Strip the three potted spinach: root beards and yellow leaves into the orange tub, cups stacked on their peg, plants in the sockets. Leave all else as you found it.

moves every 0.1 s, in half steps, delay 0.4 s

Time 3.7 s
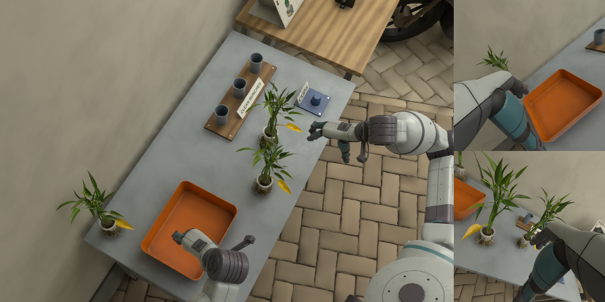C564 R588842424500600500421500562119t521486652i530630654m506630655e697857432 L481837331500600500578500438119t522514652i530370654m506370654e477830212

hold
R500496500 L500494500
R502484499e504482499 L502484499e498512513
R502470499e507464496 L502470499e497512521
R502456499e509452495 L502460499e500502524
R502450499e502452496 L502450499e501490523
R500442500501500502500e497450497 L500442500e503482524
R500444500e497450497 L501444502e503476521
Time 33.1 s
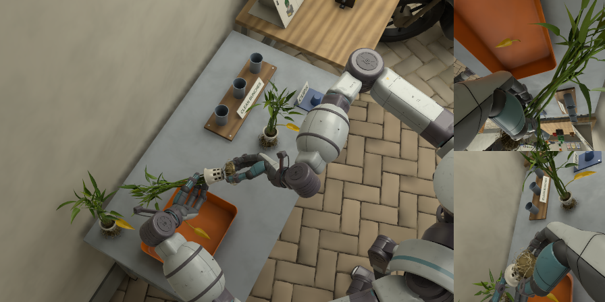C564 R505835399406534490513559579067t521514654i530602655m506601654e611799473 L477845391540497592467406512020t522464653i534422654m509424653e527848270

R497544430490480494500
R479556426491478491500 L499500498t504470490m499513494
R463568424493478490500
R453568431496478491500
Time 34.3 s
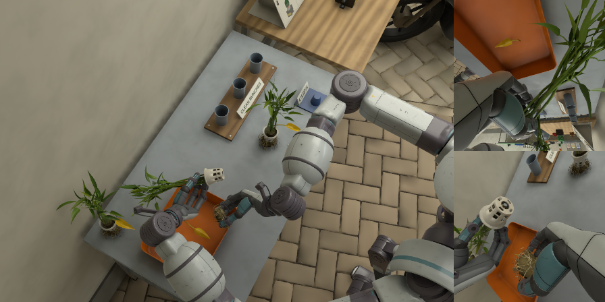C564 R495861368420545460499566575067t521514654i530602655m506601654e599813459 L477844391540497592467406512020t522464653i534422654m509424654e528847270

R423552470514502489500e465556401
R432538475513504489500t502524497i499484499m500493499e466540403
R450526480512504492500t501509500i500494500m500497500e475522421
R467514487509504496500t500499500i500501500m500501500
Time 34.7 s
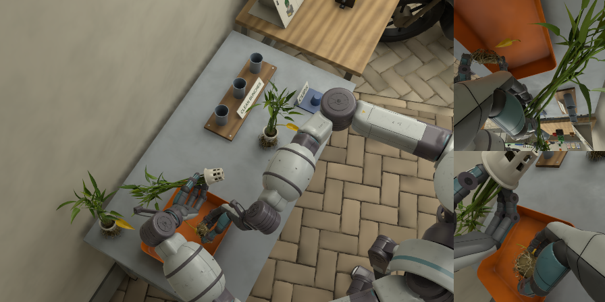C564 R478878358427555459501561579067t521514654i530602655m506601654e588823439 L477844391540497592467406512020t522464653i534422654m509424654e528847270

R482504495505504497500
R493502499m500501500
Rt500501500i500501500
Rt500499500i500502500m500502500 Lt503471490
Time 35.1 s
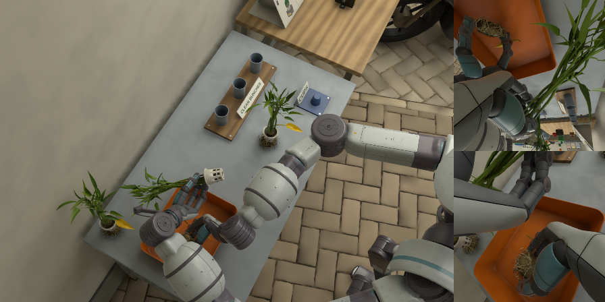C564 R465886354431563465507554584069t521513654i530603655m506602655e583828423 L477845391540497592467406512020t522464653i534422654m509424654e528847270

Rt500494500i500506500m500506500
Rt500490500i500509500m500510500
Rt500492500m501510500
Rt500497500i499502500m500504500
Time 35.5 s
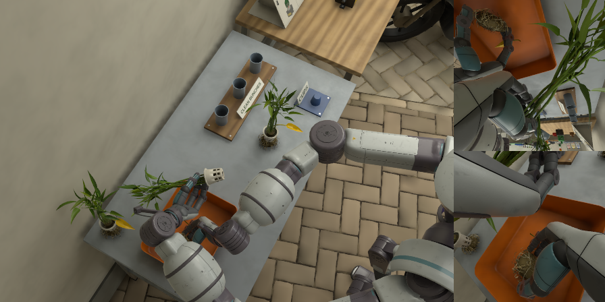C564 R464886353431565467509553585073t521511654i530605655m505604655e583828421 L477844391540497592467406512020t522464653i534422654m509424654e528847270

hold
hold
hold
R507484505501500502500
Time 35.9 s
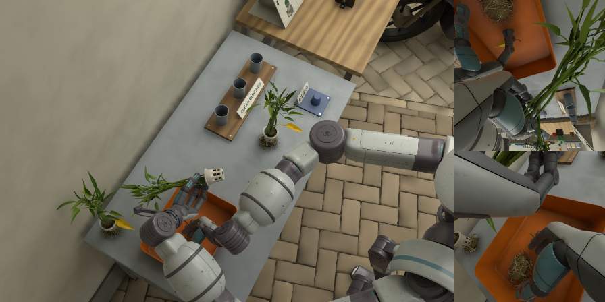C564 R464886353431564467509553585091t521503654i530614655m506614655e583828421 L477844391540497592467406512020t522464653i534422654m509424654e528847270

R516466510
R535450523502500504500
R555444531503500505500i500499500m500499500
R571442546503500510500t500503500i500496500m500495500
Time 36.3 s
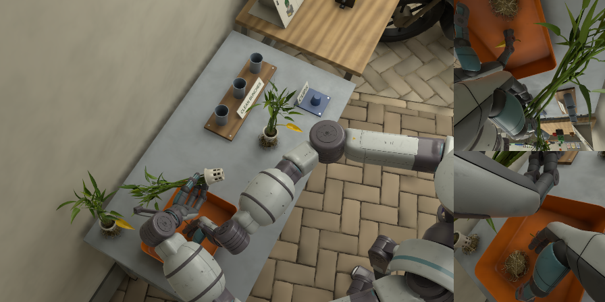C564 R464886353431564467509553585091t521503654i530613655m505614655e583827421 L477844391540497592467406512020t522464653i534422654m509424654e528847270

R578440551503500510500t500507500i500492500m500492500
R581444556503502512500t500510500i500490500m500490500
R581444556502502513500t500510500i500489500m500489500
R582446558503504514500t500509500i500496500m500495500
